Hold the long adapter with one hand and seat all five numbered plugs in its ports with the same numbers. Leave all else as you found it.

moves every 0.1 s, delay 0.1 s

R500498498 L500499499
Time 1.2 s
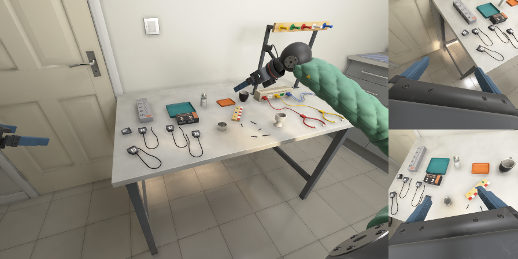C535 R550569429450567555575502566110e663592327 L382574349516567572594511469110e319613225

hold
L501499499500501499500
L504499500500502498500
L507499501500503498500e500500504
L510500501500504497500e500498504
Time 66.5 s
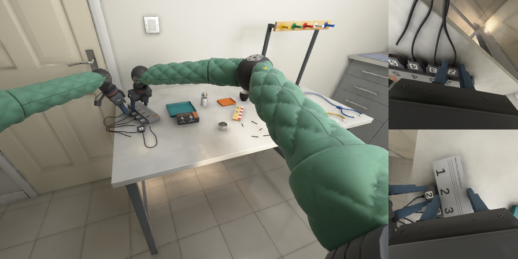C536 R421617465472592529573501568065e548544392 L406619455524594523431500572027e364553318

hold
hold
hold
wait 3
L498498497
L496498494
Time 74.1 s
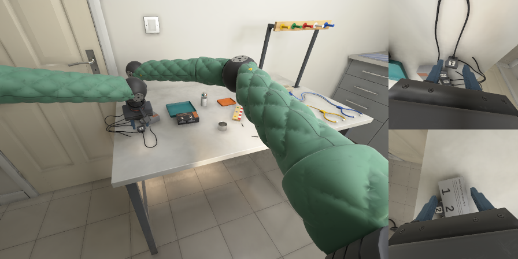C536 R413613474472591530573500569080e536544391 L436613414486594531408499460047e359524310

hold
hold
hold
R500502499500501500497 L499505500500500499494
R500506499 L499513502500500499492
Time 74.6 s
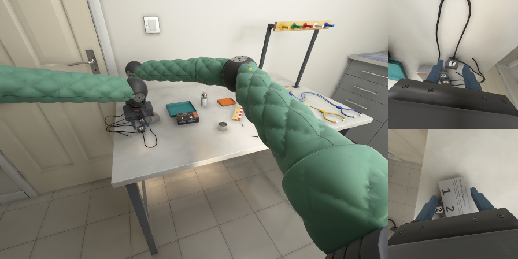C536 R413613474472591530573500568080e536544391 L437613414486594531409500459047e360524310

R500507499 L498516503
R500503499 L499514502
R500500499 L499510501
R500498498 L499506500e505508506
Le504507505
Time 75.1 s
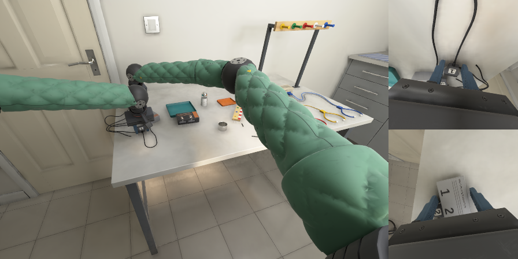C536 R413617474472591530573500568077e536546391 L436621416486594531409500459039e360529312

L500499499
hold
R500498499500500500460 L499499499500499500461
R500498499500500500460
R500498499501500500460
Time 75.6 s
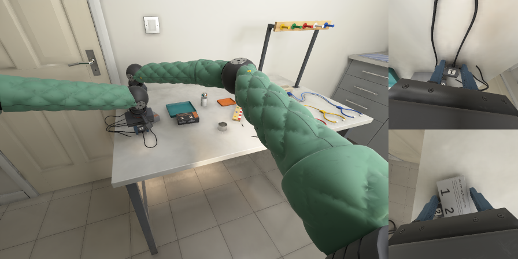C536 R413617474472591530573500568073e536546391 L436622416486594531409500458029e360529312

R499498498501500500460
R500498498500500500490
R500498498500500500490
R500498499500500500490
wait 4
L500486499
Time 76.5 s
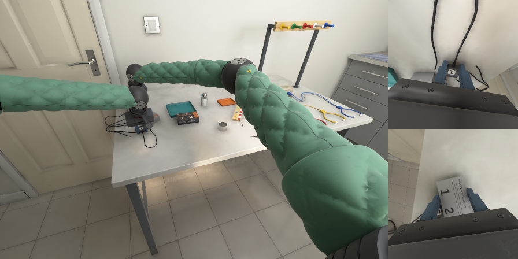C536 R413617474472591530573500568064e536546391 L436622416486594531409500458027e360529312

L499474500501502500500
L492468506501507500500e497493496
L483469513500512500500
L478478518499516500500
L475490520500519500500
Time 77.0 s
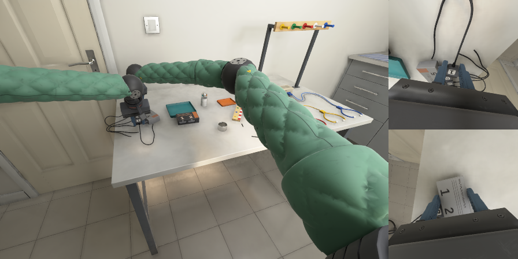C536 R413617474472591530573500568064e535546391 L432610419489594532406500467027e358524309

L474497521500519500500
L474498520500519500500e495518500
L474498520501519500500
L474498520501519500500
L475500520500519500500
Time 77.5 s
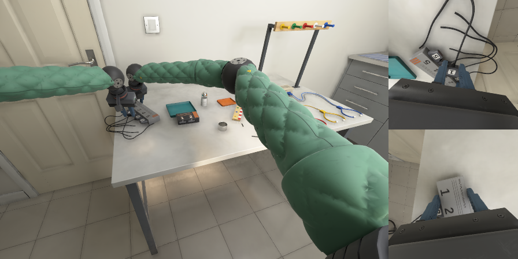C536 R413616474472591530573500568065e536546391 L418608431501594533400500503027e352530306

L475501520500519500500
L475503520500519500500e506526510
L475503520500519500500e509525511
L475503520501519500500e512527515
L475505519501519500500e515528517
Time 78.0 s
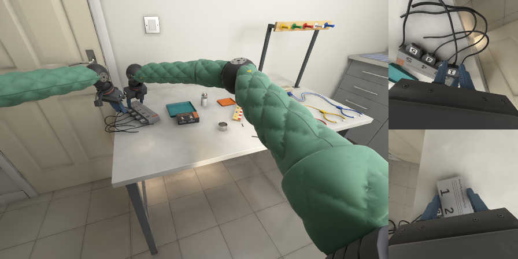C536 R413617474472591530573500568064e536546391 L405609442513594530407501538027e352540307

L475505519501519501500e519527519
L476507519500519501500e525526521
Re488512499 L483510520500517501500e532525526
L492513521501513500500
L504513521501508500500
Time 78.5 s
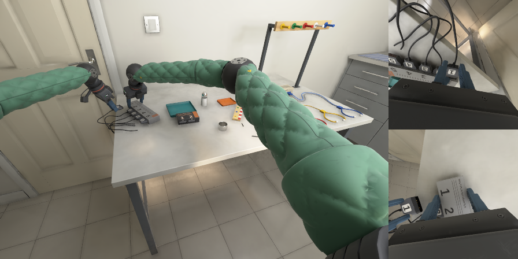C536 R413616474472591530573500568065e536546391 L392614453523594524426501568027e359550314

L514512517
L515506511
L510502506
L504499502
R500498498
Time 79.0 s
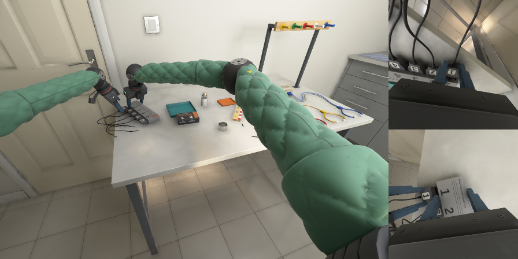C536 R413617473472591530573500568065e536546391 L396620462524594523431500573027e370556322

hold
hold
hold
R500498499 L500498499
hold
hold
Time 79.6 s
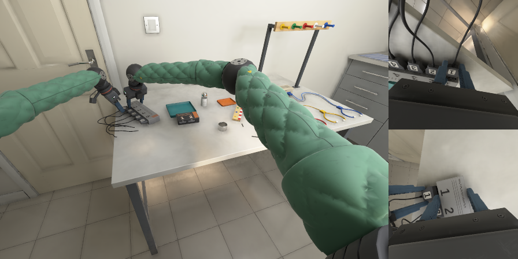C536 R413617473472591530573500568065e536546391 L396620462524594523431500573027e371556323

L501498498
hold
hold
L501498499500501500500
L503498499501501500500
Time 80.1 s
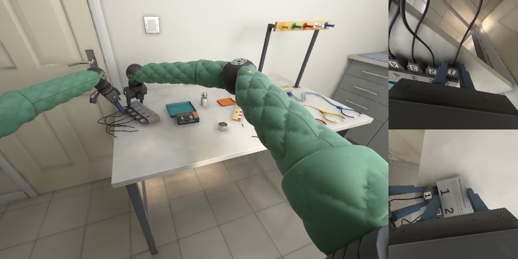C536 R413617473472591530573500568065e536546391 L397620462524594523431500573027e371556323

L504498500501501500500
L504498501
L504498502
L504498502
L504498501
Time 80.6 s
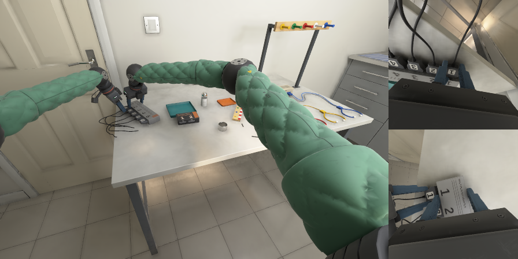C536 R413617474473591530574500568065e536546391 L398620464524594523432500574027e373557324

hold
hold
hold
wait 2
R497498496 L503498501501501499500
R496498495500499501500 L505498502
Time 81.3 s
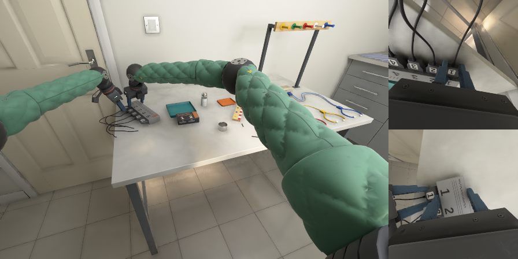C536 R413617474473591530574499567064e536546391 L399620464525594522432500573027e374557324

R495499494 L506498503501501499500
R494499493499499502500 L507498504
L507498503502500499500
L508498503
hold
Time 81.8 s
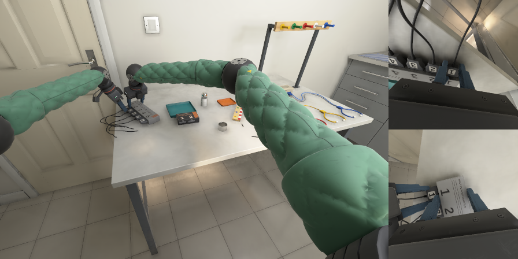C536 R413617474474591531575499567064e536546391 L399620465525594521433501574027e376558326

L506498501
R496499495 L502498498501500499500
R497498496499498501500 L499498496
R498498497 L498498495501500500500e511505507
R499498498500499500500 L498498495
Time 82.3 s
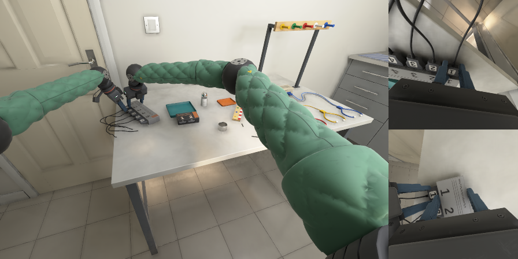C536 R413617473472591530574500568064e536547391 L399620465526594522432501574027e375558325

L499498496500501501500
hold
R501498501
hold
hold
R501498500 L499498497500501500510
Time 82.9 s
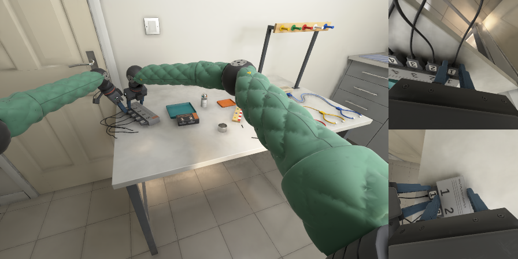C536 R412618473472591530573500568065e536547391 L399622464526594522432501574027e375558325

L499498497500501500509
hold
hold
L498493497
L495483495
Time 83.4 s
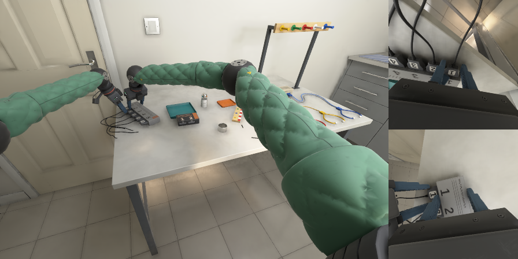C536 R413618473472591530573500568065e536547391 L399622464526594522433501574036e374558325

L489473489
L481467481
R499498498501500500517e487511499 L479464479e485488490
Re487510499 L483461481e490485492
R500498499500500500500 L490462486500500500500
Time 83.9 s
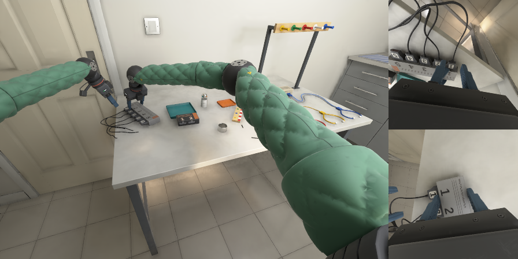C536 R413618473472591530573500568066e537548391 L391606457526594522433501574036e364552318

L493469489
R501493499 L496478493
R501483499 L497486495
R502471497 L498491496
R505462492 L499494497
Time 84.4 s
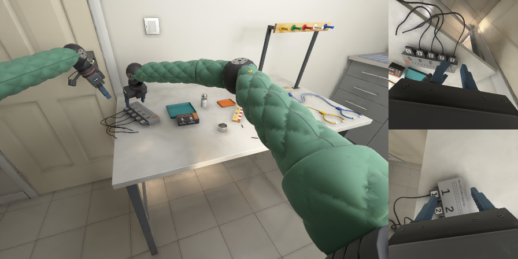C536 R413614473472591530573500568082e537546391 L388594453526594522433501574036e359544313

R509460487
R512461483
R512468483
R509473486
R507480489
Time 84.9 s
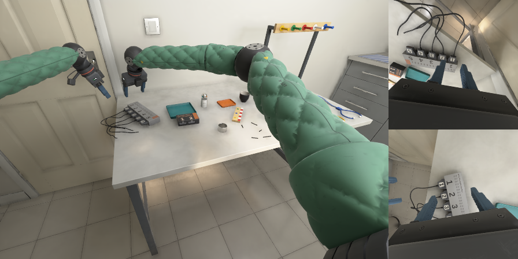C536 R418595466472591530573500568082e545535391 L388593453526594522433501574036e358544313

R504486492
R503492496
R501496498
hold
hold
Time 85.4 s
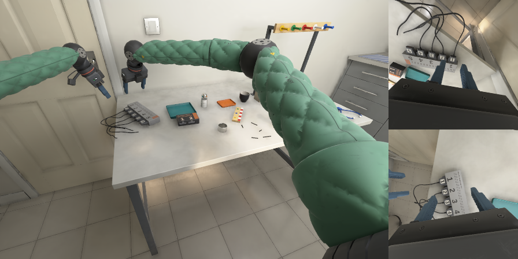C536 R420590464472591530573500568082e549532390 L388594453526594522433501574036e359544314

hold
hold
hold
hold
hold
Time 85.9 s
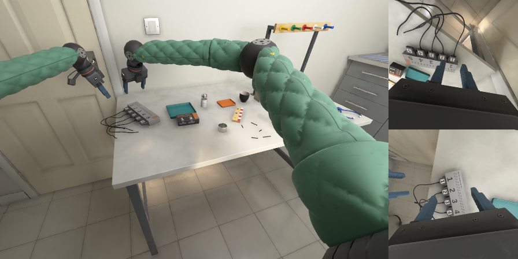C536 R420590464472591530573500568082e549532390 L388594453526594522433501574036e359544313

done
